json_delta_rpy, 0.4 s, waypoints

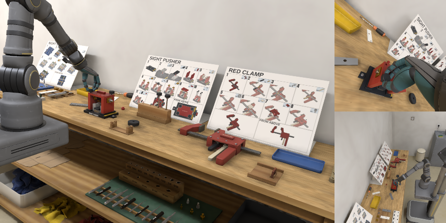R 447 99 118, -1 0 -100, 94 -34 -1, 16, tips 11 25 104, 21 54 105, 5 53 104. Base. Camera -444 -924 422, 80 53 -28, 57 -82 7

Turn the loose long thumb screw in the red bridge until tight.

{"arm": {"position": {"x": 1.5, "y": 0.3, "z": 0.9}, "rotation": {"roll": -0.4, "pitch": -0.8, "yaw": -52.2}, "grip": 0.02, "thumb": {"thumb_x": 5.0, "thumb_y": 16.9, "thumb_z": -5.0}, "index": {"index_x": -3.0, "index_y": -10.1, "index_z": -3.0}, "middle": {"middle_x": 0.7, "middle_y": -6.3, "middle_z": -2.7}}, "base": {"forward": 0.1, "left": 0.0, "turn_left": 0.0}}
